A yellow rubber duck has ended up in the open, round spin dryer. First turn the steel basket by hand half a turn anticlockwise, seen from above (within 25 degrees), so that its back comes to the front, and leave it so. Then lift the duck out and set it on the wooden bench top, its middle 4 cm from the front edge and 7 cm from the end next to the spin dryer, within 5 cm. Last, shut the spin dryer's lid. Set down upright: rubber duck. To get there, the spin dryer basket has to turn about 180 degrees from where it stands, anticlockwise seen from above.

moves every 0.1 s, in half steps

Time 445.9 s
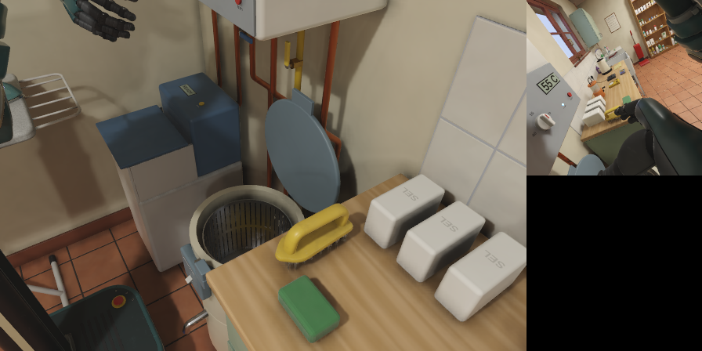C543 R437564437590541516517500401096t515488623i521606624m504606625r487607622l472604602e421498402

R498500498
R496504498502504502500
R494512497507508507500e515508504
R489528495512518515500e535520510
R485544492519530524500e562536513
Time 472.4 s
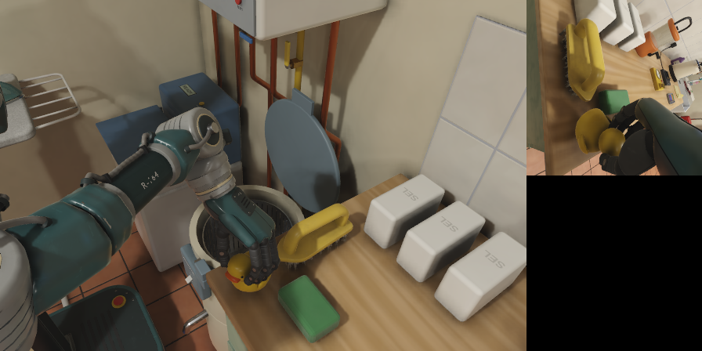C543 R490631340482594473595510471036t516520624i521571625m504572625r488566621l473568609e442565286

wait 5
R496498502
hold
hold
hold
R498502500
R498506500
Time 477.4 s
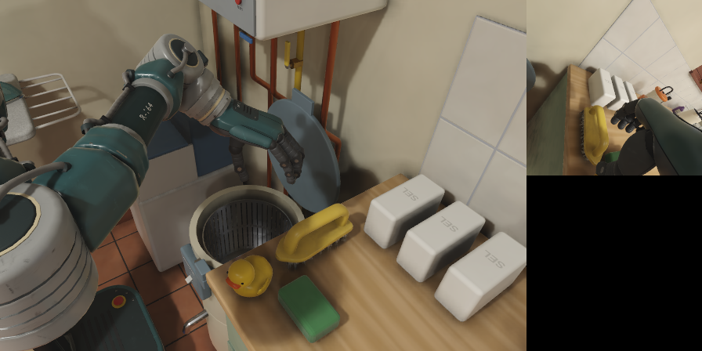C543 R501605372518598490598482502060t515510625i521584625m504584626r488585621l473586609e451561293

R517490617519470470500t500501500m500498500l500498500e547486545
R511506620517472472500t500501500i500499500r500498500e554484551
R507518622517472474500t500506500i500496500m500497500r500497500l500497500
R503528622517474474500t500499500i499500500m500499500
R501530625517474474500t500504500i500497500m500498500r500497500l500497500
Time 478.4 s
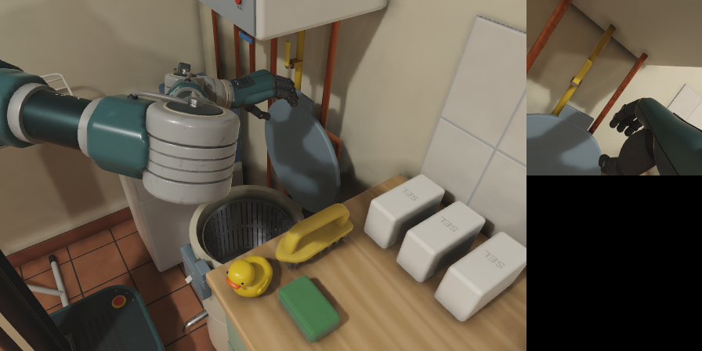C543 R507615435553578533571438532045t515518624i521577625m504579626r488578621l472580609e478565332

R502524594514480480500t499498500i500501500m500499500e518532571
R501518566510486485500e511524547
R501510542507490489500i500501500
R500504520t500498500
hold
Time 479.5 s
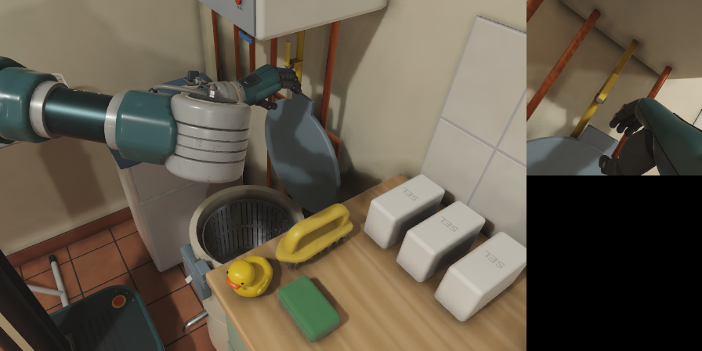C543 R511619450556571543562430534042t515519624i521576625m504576625r488577622l472579609e481570345

R539508530t500504500m500498500e503502530
R539512530t500500501i500498500m500498500r499498500l500497500e503504530
R535516528t500503500m500499500l500498500e503506526
R526522521t500501500m500498500r500498500l500498500e501516526
R518520516i500501500m500499500r500496500l500497500e500512520
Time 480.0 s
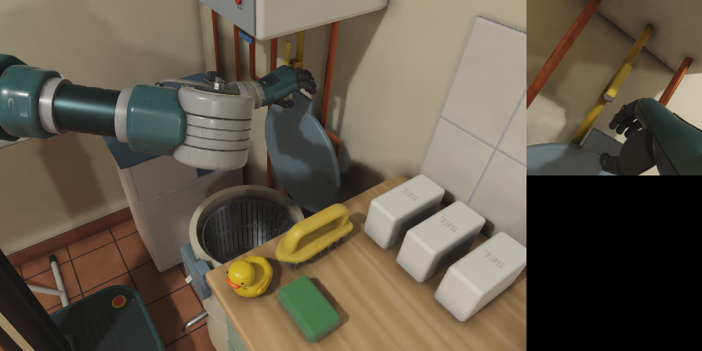C543 R521623457556571543562430534038t515521624i521574625m504574625r487575622l472576609e481572352

R511518511t500505499i500498500m500498500r500494500l500494500
R505512508t500501500i500499500m500498500r500498500l500498500
R500508502t500504500i500496500m500495500r500495500l500496500
R489504495i500496500m500495500r500497500l500497500
R479502488t500503500m500496500
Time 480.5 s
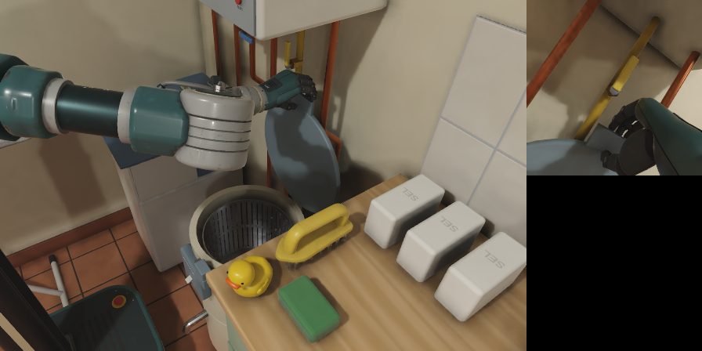C543 R521626458557570543562429534029t515525624i521570625m504569625r487570622l472570609e481574354

R457504474t500502500i500496500r500499500
R438508462500498500500t500502499i499500500l500497500e497504468
R418516450t500507498i500498499m500498499r500498499e494510462
R407520444500498498500t501511497i500496499m500497499r500497499e492516461
R399532438498498500500t501510498i500495499e490524459
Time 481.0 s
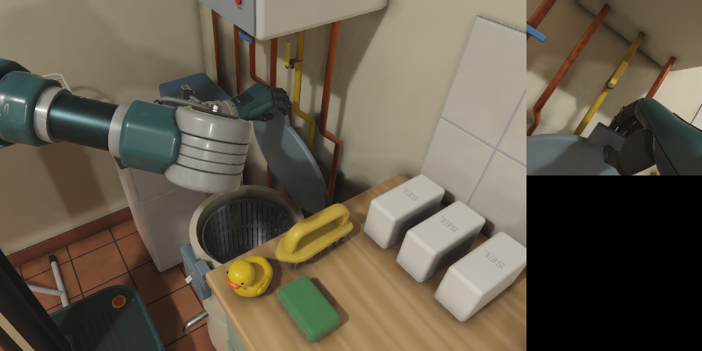C543 R503629446556570544561429535018t516534622i521567624m504567625r487569621l472567609e480576346

R394542435498496500500t501507498i500495499m500496499l500499500e486532463
R394552435t500505499i500495499m500496499e485540469
R397562437t499489503i500501501m500501500l500503500e484548478
R403570442500498498500m500503501e480558486
R406578446500496498500i500503502e469574477
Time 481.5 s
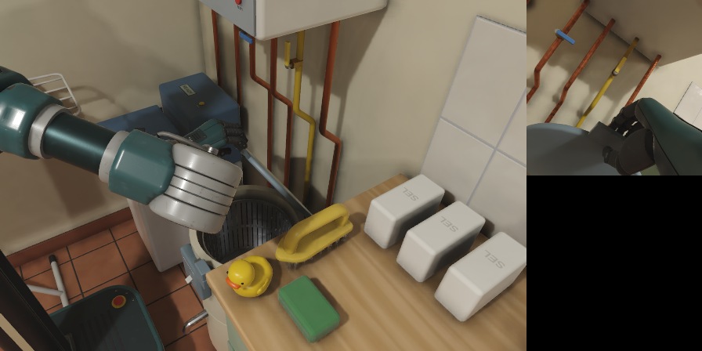C543 R479644430556570544560429537023t515529624i521567625m504567625r487567621l473569609e476586339

R410586447500496496500e459586472
R416592449501498494500t500501500m500498500r500501500l500498500e449594473
R423600454505500489500t500504500i500496499m500499500r501500500l500494500e441596478
R427606458507500489500t500509498i500493498m500497499l500494500e434594485
R436612463507498487500t501513496i500492497m500496498r500499500e428590490
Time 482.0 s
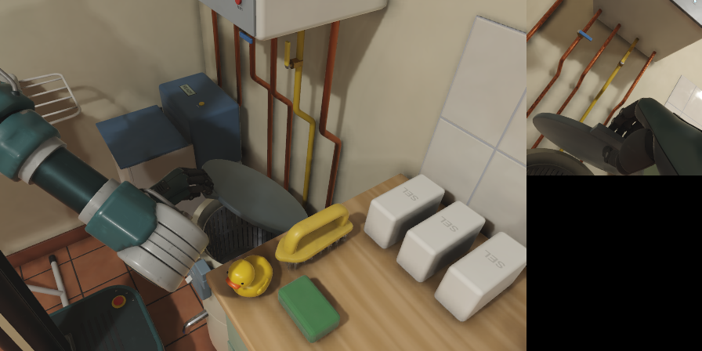C543 R459668418560564547554424536017t515533623i521564625m504566625r488568621l473564609e463610334

R442616466505498487500t500497501i500499500m500498500r500498500l500502500
R451614471505500487500i500502501e429578512
R457608478505500487500i500503501l500503500e425572516
R468600483505500489500e430562522
R474590487505500491500e439552531
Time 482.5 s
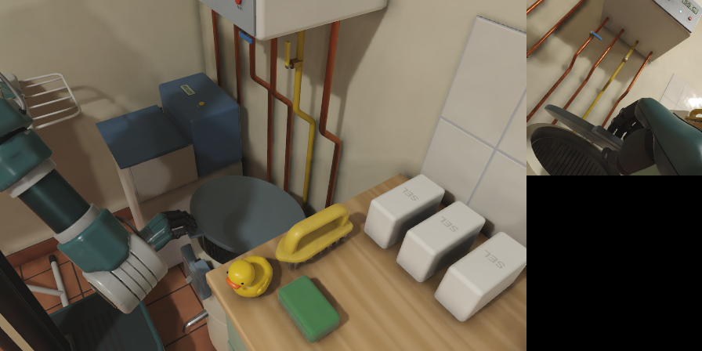C543 R450695412566555551545417532022t515529625i521565625m504565625r488566621l473567609e445629337

R483578492503500494500
R487568493501500494500
R491556495501500494500
R492548497501500494500
R494538501502500496500
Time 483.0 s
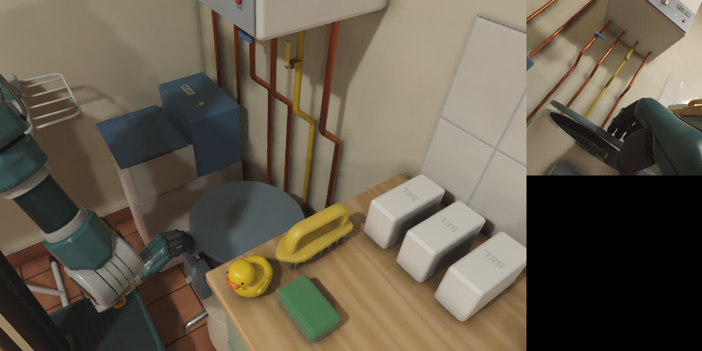C543 R447710411569549553539413530022t515529625i521565625m504565625r488566621l473567609e432639345

R496530500
R498522500500502498500
R498518500
R498516500
R498514500
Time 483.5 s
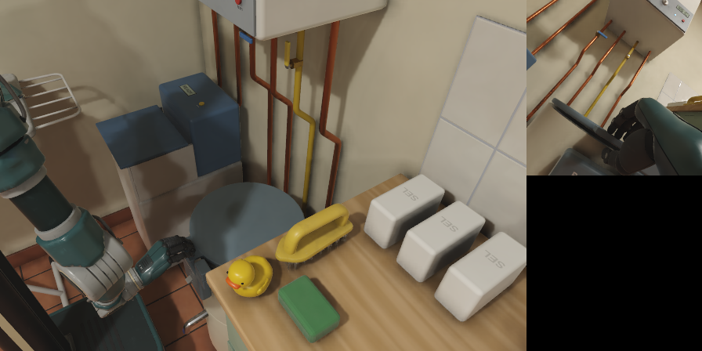C543 R447716411570548553539412529022t515529625i521565625m504565625r488566621l473567609e425642349

R498512500m500500499
R498510500
R498508500
hold
R500502500i500499500m500499501
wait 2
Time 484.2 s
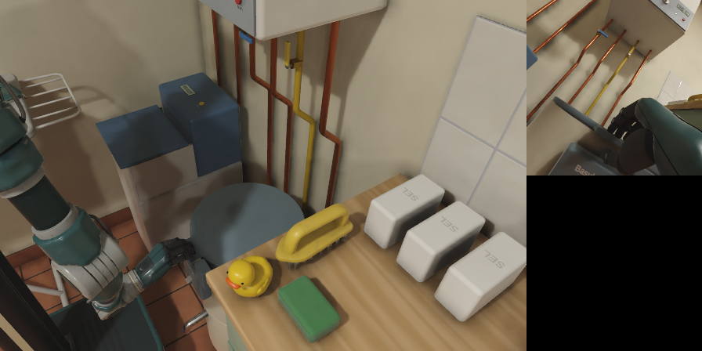C543 R447717411570548552539412529023t515528625i521566626m504566626r488566621l473567609e423643351

Ri500498500
Rm500498499
Rt500497499i500502499m500501499r500503500l500504500
Rm500502499
R498498500t500496500i500504500m500503500r500504500l500504500
R496494500t500496500i500504500m500505500r500504500l500504500
R492492497m500504500
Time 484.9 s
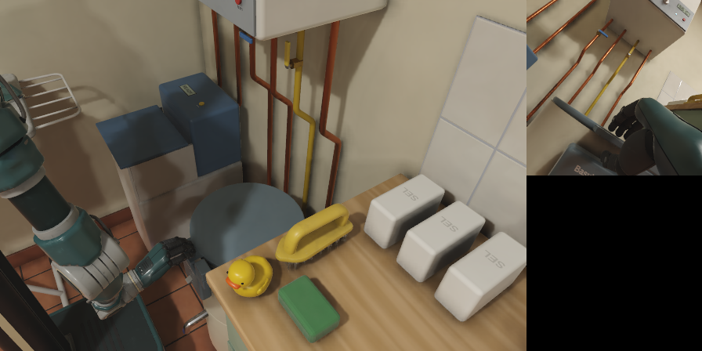C543 R447717410570549552539413529032t515524624i521570625m504571625r488571621l473573609e423643350

R487492493t500498500m500502500
R478490486t500495500i500504500m500504500r500504500l500504500
R468484481498500502500t500491500i500509500m500508500r500508500l500508500
R461474478495502509500t500495500i500505500m500505500r500505500l500505500
R461458476491504513500t500492500i500508500m500508500r500508500l500506500
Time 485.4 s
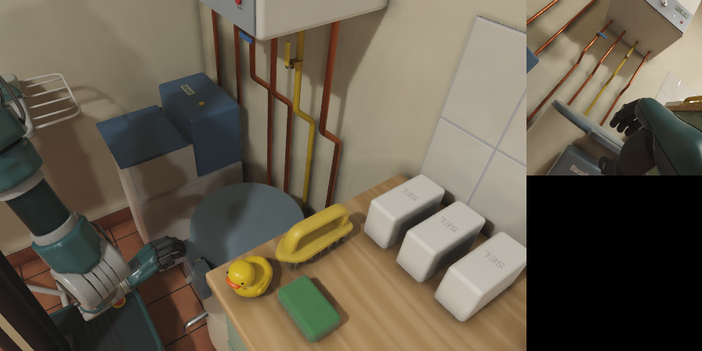C543 R440713406569553550543415531047t515516624i521578625m504578625r488578621l473580609e425641345

R466446480488506517500t500489500i500511500m500511500r500511500l500511499
R470440483486508520500t500489500i500511500r500511500
R479446490488506517500m500506500
R485460494491504511500
R492478497497502506500m500501500
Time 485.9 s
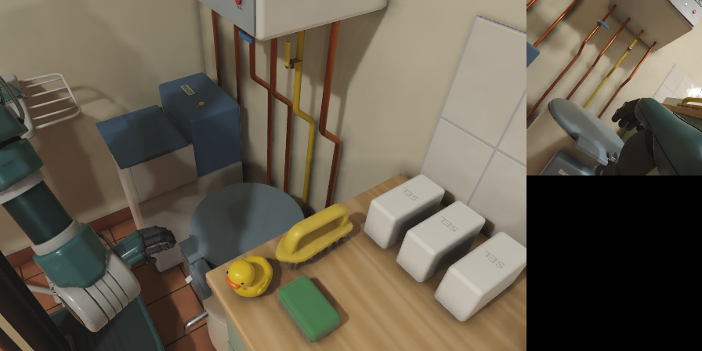C543 R434701402563567541555425537069t515505624i521589625m504589625r488590621l473591608e434634332

hold
R498498500
hold
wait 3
R500502500
hold
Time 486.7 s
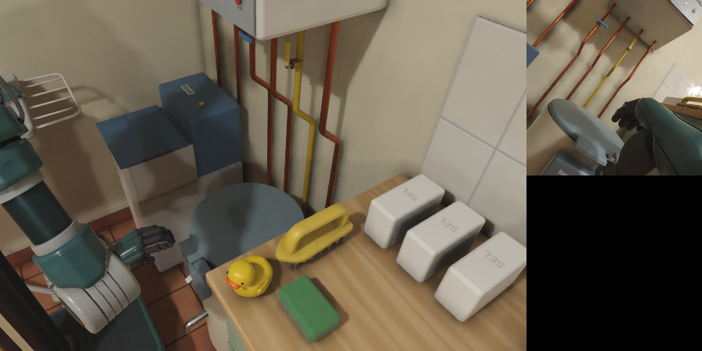C543 R434701402562567541556426536070t515504624i521589625m504589625r488590621l473591608e435633332

hold
hold
hold
hold
hold
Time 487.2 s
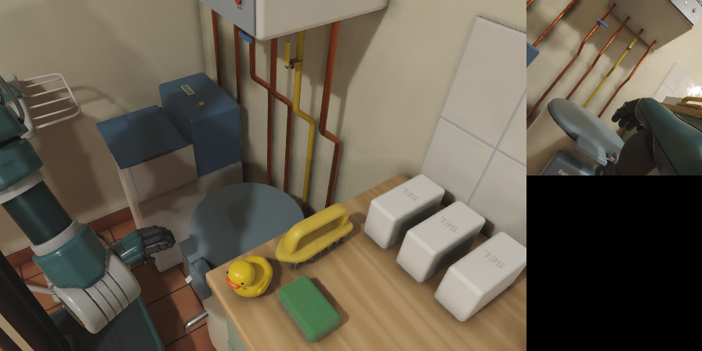C543 R434701402562567541556426536070t515504624i521589625m504589625r488590621l473591608e434633332

hold
hold
hold
hold
hold
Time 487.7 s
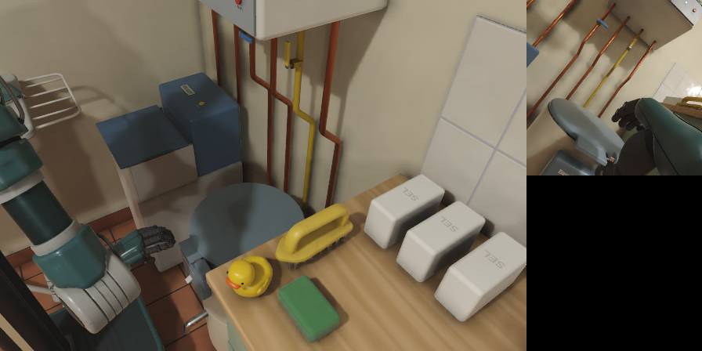C543 R434701402562567541556426536070t515504624i521589625m504589625r488590621l473591608e434633332

done
